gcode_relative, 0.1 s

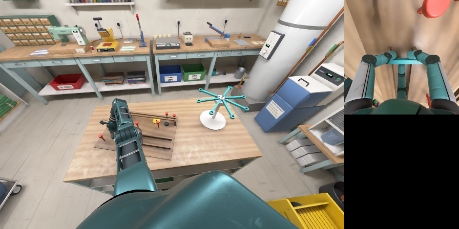R 608 -126 833, 0 0 -100, 6 -100 0, 29, tips 0 -23 152, 20 12 153, -19 11 153. Base. Head -47 49. Camera 83 -57 1515, 44 -48 -76, -73 -68 0

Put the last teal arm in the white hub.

G91 G1 X0.0 Y0.0 Z0.0 A0.0 B0.0 C0.0 S23.2
M100 (middle) 1.9 -1.5 -0.6
